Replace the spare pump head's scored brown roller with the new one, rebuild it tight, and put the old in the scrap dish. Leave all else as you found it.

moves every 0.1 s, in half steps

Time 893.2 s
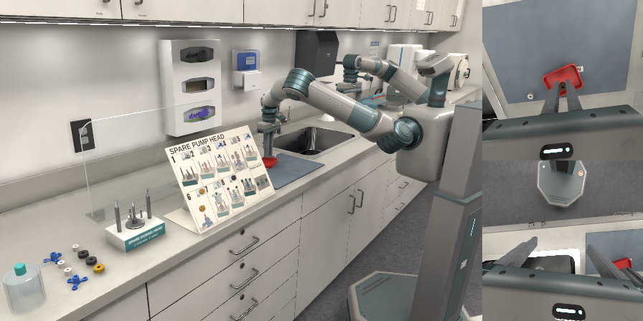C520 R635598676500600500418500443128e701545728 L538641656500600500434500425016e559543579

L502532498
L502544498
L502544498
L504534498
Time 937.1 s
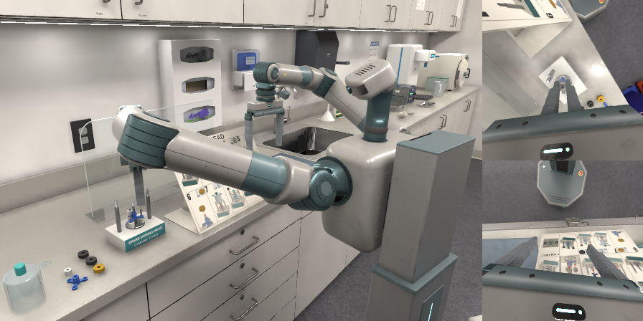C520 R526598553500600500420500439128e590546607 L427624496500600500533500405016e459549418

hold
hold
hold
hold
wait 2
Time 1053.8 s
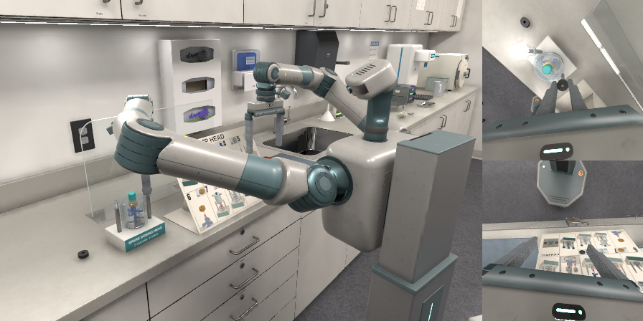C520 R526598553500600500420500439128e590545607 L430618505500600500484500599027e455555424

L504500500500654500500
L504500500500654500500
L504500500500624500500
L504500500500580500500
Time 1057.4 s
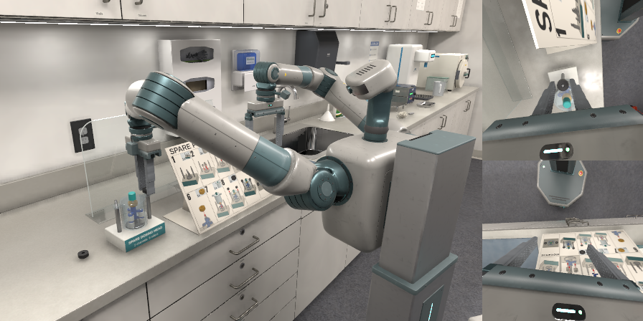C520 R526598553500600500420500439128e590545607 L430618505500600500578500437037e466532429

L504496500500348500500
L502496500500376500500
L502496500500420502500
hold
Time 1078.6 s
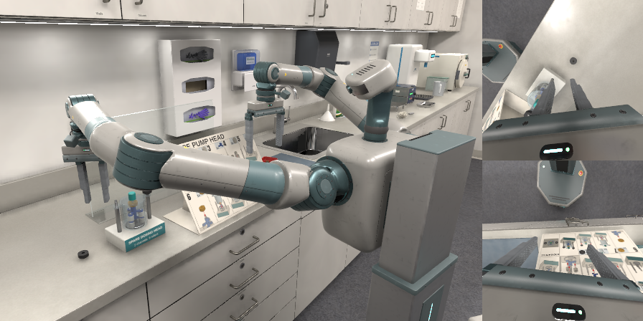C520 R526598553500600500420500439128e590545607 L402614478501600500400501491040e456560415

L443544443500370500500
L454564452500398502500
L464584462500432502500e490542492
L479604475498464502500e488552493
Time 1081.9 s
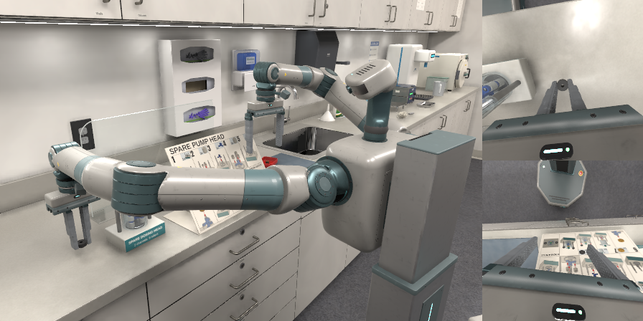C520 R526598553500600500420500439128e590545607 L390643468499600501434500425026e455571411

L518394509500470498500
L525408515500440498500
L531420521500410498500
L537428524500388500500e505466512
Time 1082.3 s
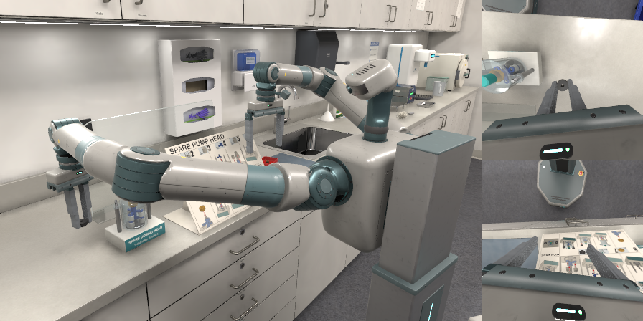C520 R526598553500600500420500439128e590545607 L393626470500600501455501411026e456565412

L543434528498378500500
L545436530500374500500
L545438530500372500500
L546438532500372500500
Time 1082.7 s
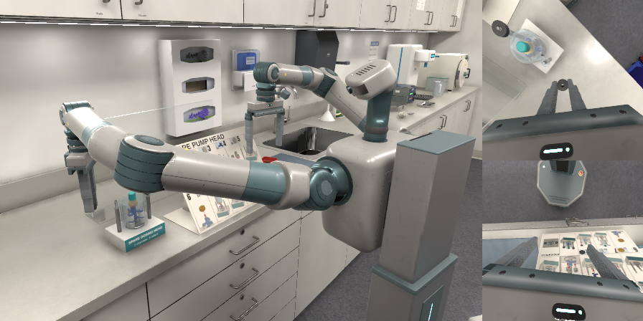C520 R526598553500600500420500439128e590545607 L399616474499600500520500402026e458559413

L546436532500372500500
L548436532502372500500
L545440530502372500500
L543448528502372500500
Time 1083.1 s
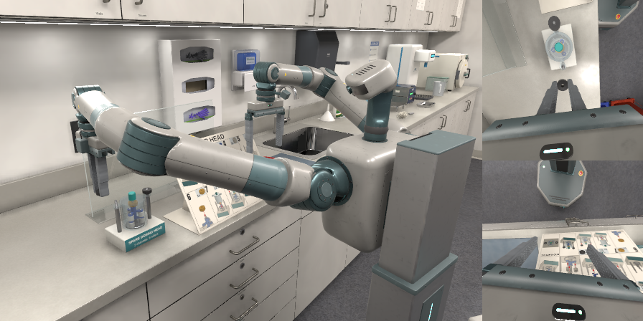C520 R526598553500600500420500439128e590545607 L406607479499600500578501437026e460551414

L539464526500376498500e513460517
L535498522500400500500
L529532519500430500500
L521556511500462500500
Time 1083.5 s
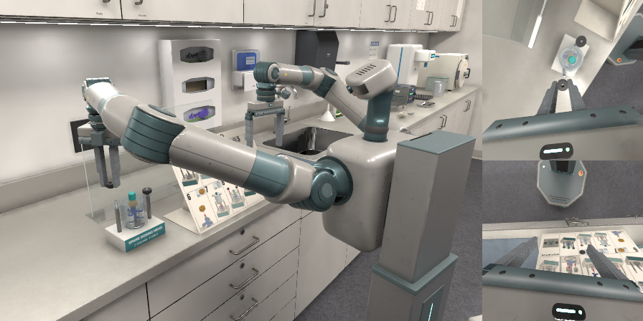C520 R526598553500600500420500439128e590545607 L411604483500600499599500486026e462546416

L512560505
L506544502
hold
hold
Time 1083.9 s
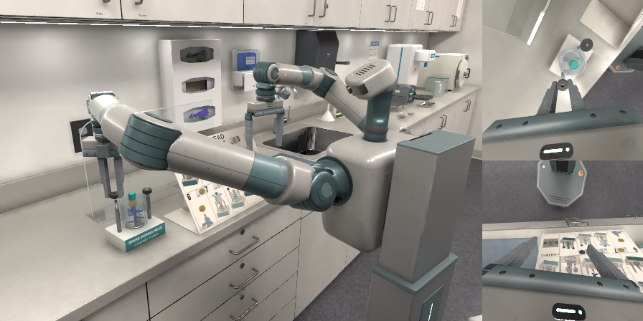C520 R526598553500600500420500439128e590545607 L412613484500600499600500498026e461549415

hold
hold
hold
L504498498500498500500
L504498500500494500500
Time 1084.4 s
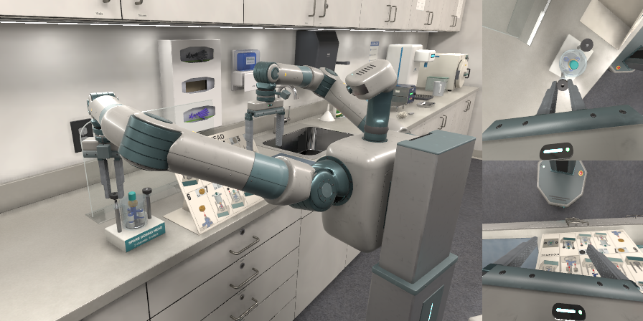C520 R526598553500600500420500439128e590545607 L412613484500600499600500498026e461549414

L504498500502490500500
L504498500502486500500
L504498498502486500500
L504498498500488500500
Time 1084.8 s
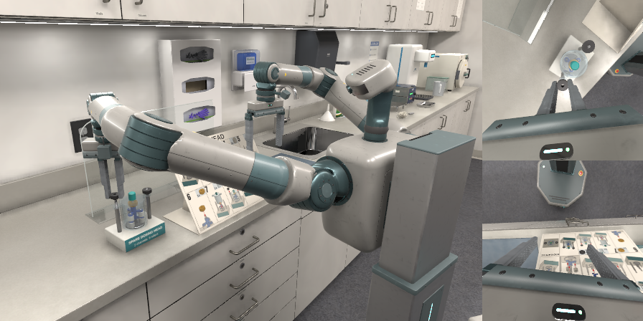C520 R526598553500600500420500439128e590545607 L412613484500600500600500504026e461549414

L504498498500490500500
L502502500
L502506500
L502510500
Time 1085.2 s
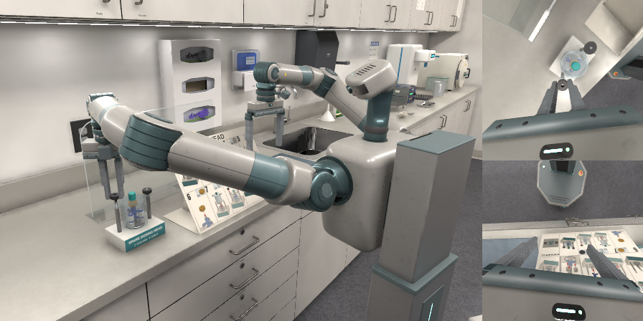C520 R526598553500600500420500439128e590545607 L412614484500600500600500508026e461549414

L504512500
L504512500
L504514498
L504512498
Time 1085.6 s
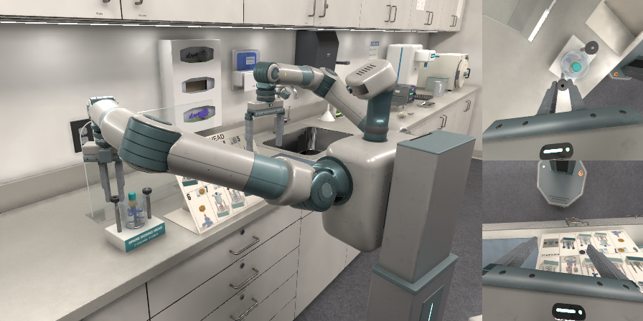C520 R526598553500600500420500439128e590545607 L412616484500600500600500509026e461550414

L504512498
hold
hold
hold
hold
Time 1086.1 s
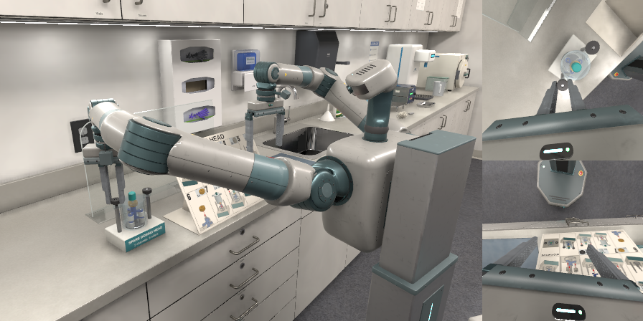C520 R526598553500600500420500439128e590545607 L413617484500600501600500509026e461551413

L502500500500508500500
L502500500500546500500
L504500500500592500500
L504500498500628500500
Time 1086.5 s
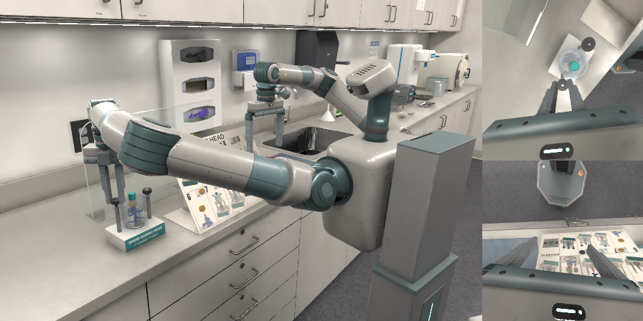C520 R526598553500600500420500439128e590545607 L413617484500600500600500490026e460552413

L504500498500646500500
L504500498500652500500
L504500498500654500500
L502500498500654500500e488526503
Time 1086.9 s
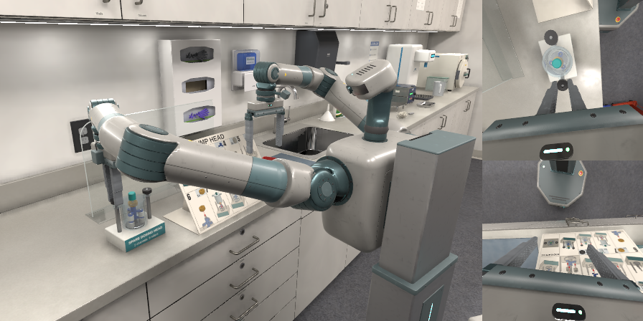C520 R526598553500600500420500439128e590545607 L413618484501600500563500422026e459555413

L502500500500654500500
L502500500500656500500
L502500500500656500500
L502500500500656500500
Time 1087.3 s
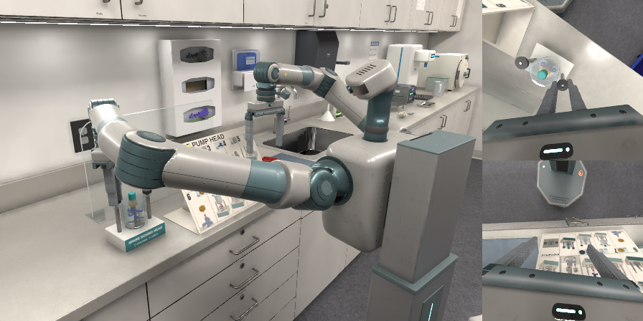C520 R526598553500600500420500439128e590545607 L413618484500600500485500401026e458558413

L502500500500656500500
L502500500500656500500
L502500500500656500500e492520502
L504500500500654500500
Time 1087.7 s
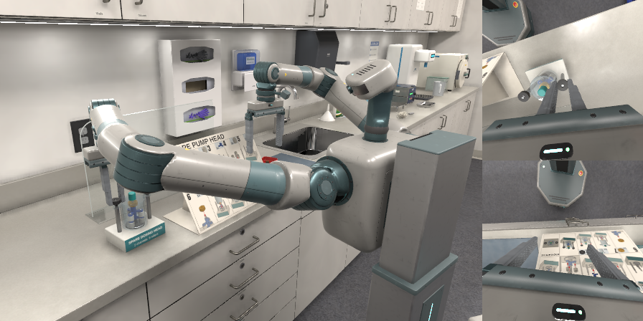C520 R526598553500600500420500439128e590545607 L412618484500600499423500436026e457560413

L504500500500654500500
L504500500500654500500
L504500500500656498500
L504500500500656498500
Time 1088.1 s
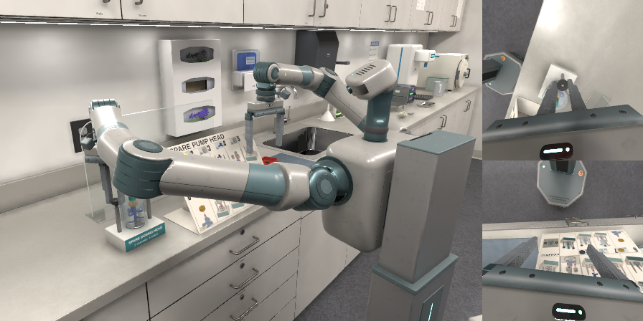C520 R526598553500600500420500439128e590545607 L412618484499600500403500524026e456563412

L504500500500656498500
L504500500500656500500
L504500500500656500500e494514502
L504500500500656500500
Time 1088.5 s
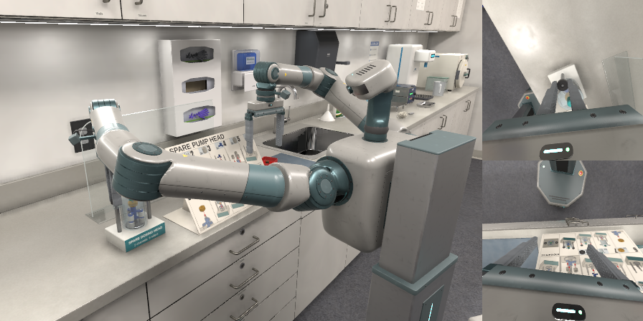C520 R526598553500600500420500439128e590545607 L412618484499600500452500588026e456564412

L504500500500656498500
L504500500500654498500
L504500500500648500500
L504500500500608500500
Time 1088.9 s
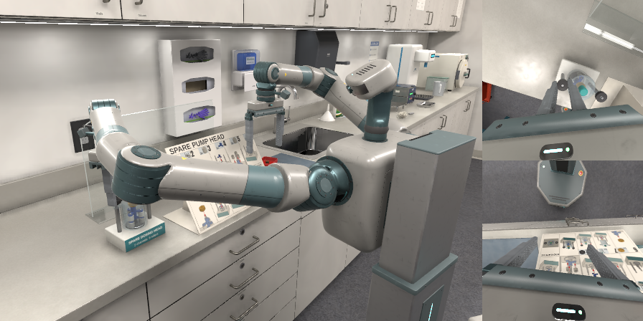C520 R526598553500600500420500439128e590545607 L412618484499600500523500597026e456566412

L504500500500564500500
hold
hold
hold
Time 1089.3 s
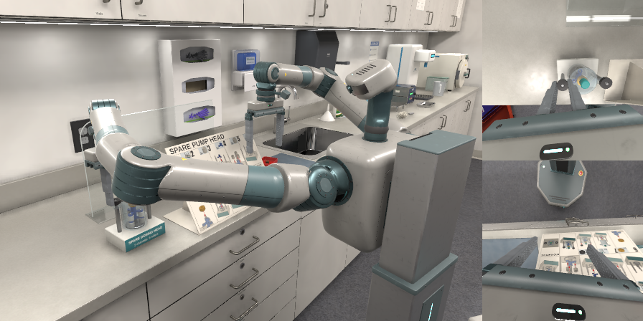C520 R526598553500600500420500439128e590545607 L412618484499600500557500582026e456566412

hold
L504500500500502500511
hold
hold
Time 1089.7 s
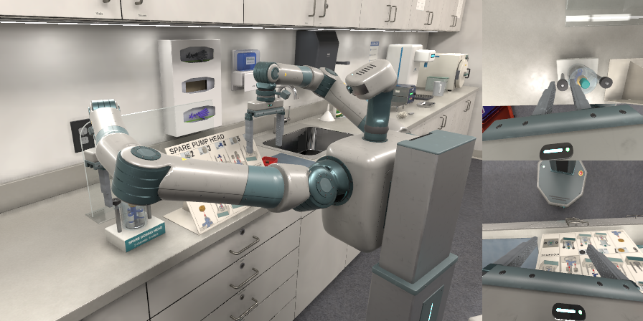C520 R526598553500600500420500439128e590545607 L412618484500600500557500582037e456566412

L504498500500500500500
L504496500500492500500
L504496500500454500500e496502506
L502496500500408500500
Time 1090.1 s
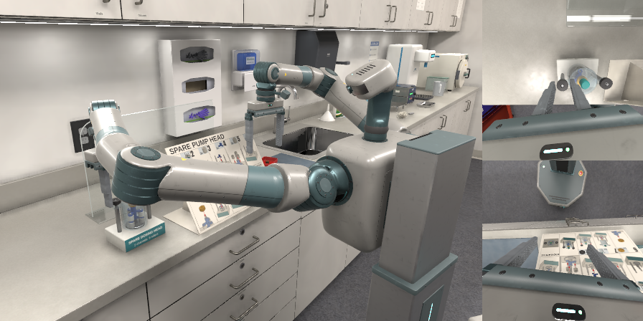C520 R526598553500600500420500439128e590545607 L413618484500600500553500585037e456566412

L502498498500372500500
L502498498500354500500
L504498498500350500500
L504496500500348500500
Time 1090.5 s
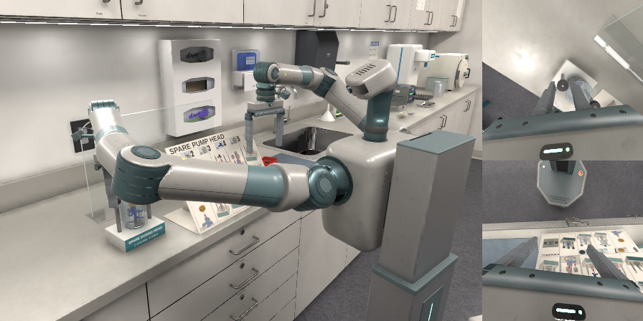C520 R526598553500600500420500439128e590545607 L412618484500600500484500599037e456565412

L504496500498346500500e500492506
L504496500498346500500
L504496500498346500500
L502498500500346500500
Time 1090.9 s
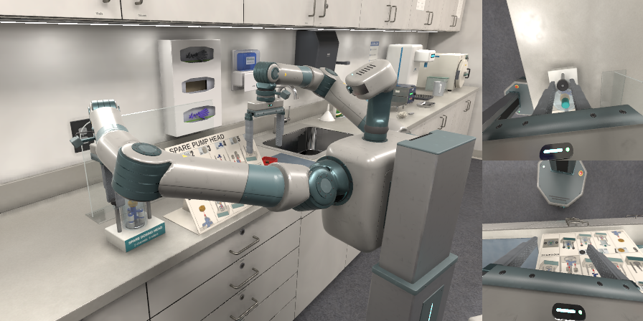C520 R526598553500600500420500439128e590545607 L413618484500600500422500563037e456564412

L502496498500346502500
L504496498500346500500
L504496500500346500500e502486506
L504496500500346500500
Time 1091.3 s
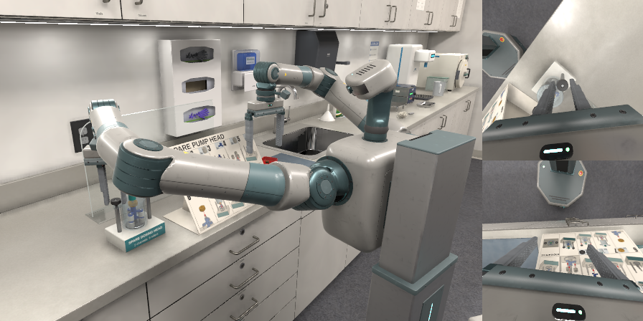C520 R526598553500600500420500439128e590545607 L412618484500600500401500485037e457562412

L504498500500346500500
L502498498500346500500
L504496500500348500500e502486506
L504496500500348500500
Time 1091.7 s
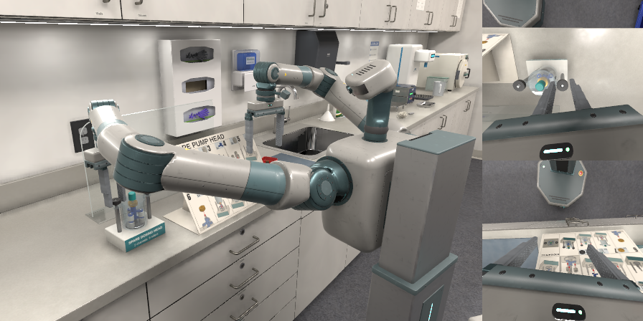C520 R526598553500600500420500439128e590545607 L412618484500600500454500411037e458560412

L504496500500346500500
L504498498500346500500
L502496498500346500500e504484506
L502496500500346500500
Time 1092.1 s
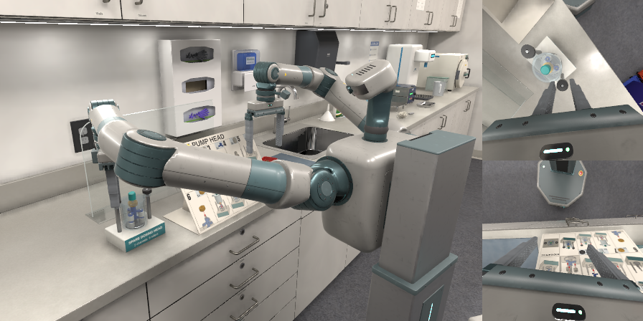C520 R526598553500600500420500439128e590545607 L413618484500600500524500403037e458557413

L502496500500346500500
L504496500500346500500
L504498500500346500500e506478506
L504496500500354502500
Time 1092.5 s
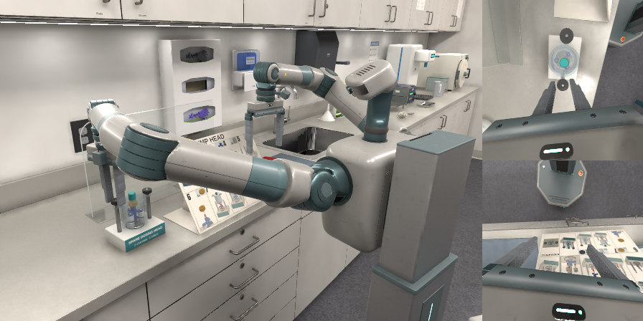C520 R526598553500600500420500439128e590545607 L412618484500600500593500462037e460554413

L504496500500392500500
hold
hold
L502498498500492500485
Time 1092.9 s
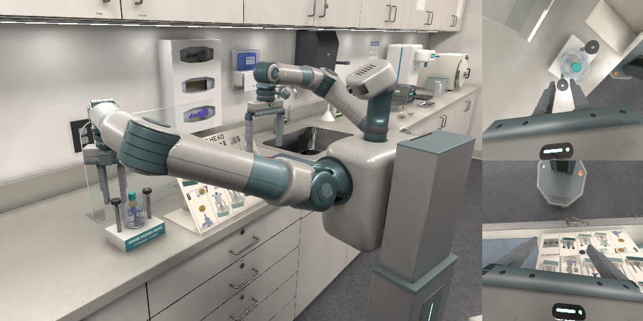C520 R526598553500600500420500439128e590545607 L412618484500600500600500508037e460551413

hold
hold
hold
L502498500500508502493
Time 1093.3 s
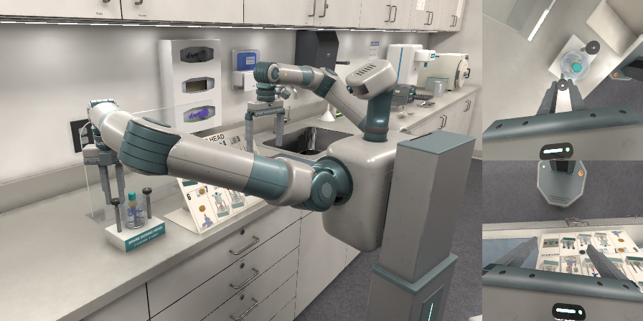C520 R526598553500600500420500439128e590545607 L412618484501600500600499509026e460551413

L504498500500546502504
L504498500500592500500
L504498500500628500500
L504498500500646500500
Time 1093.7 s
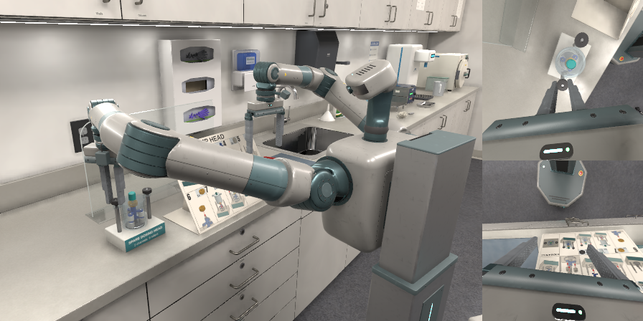C520 R526598553500600500420500439128e590545607 L412618484500600500596500472026e460553413

L504498500500652500500
L504498500500654500500e490524500
L504498500500654500500
L504498500500654500500
